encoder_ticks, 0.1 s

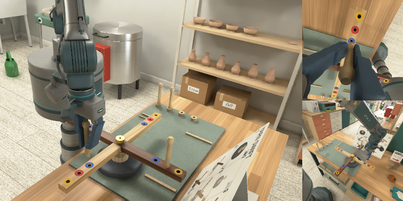R joints 39 44 86 2 50 -130, 521 -396 181, 2 1 -100, -100 0 -2, 12. Torso joints 304. Base. Camera 964 -811 654, -45 75 -48, 84 54 8
2496,2543,3022,2066,2618,563,12,304,0,0,2048

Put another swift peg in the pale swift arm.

2519,2582,2981,2062,2617,544,0,304,0,0,2048
